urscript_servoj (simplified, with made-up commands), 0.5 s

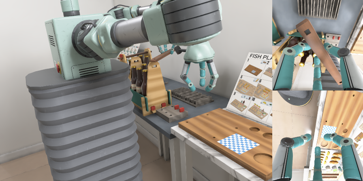R joints 131 80 -123 136 -116 104 -138, 328 -358 295, 7 3 -100, 94 -35 6, 38, tips 0 -27 147, 23 13 146, -23 14 147. L joints 103 31 -95 87 -116 113 -36, 549 168 328, 0 0 -100, 58 -81 0, 37, tips 0 26 151, 23 -14 147, -22 -15 147. Torso joints 496. Base. Camera -157 -912 538, 39 87 -31, 89 -44 -11
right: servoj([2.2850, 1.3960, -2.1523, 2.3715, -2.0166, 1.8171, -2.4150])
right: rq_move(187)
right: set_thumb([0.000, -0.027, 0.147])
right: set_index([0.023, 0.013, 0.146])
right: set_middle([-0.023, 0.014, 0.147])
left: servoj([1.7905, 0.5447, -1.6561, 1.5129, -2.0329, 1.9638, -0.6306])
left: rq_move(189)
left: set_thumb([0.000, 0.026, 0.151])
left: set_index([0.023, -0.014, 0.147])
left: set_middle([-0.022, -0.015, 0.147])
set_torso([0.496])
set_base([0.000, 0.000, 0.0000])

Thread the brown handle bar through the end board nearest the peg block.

right: set_index([0.023, 0.014, 0.146])
right: set_middle([-0.023, 0.013, 0.147])
left: servoj([1.8084, 0.4348, -1.6605, 1.5649, -1.9817, 1.9311, -0.8700])
left: rq_move(216)
left: set_thumb([0.000, 0.010, 0.145])
left: set_index([0.017, -0.002, 0.143])
left: set_middle([-0.017, -0.003, 0.143])
set_base([0.000, 0.000, -0.0002])
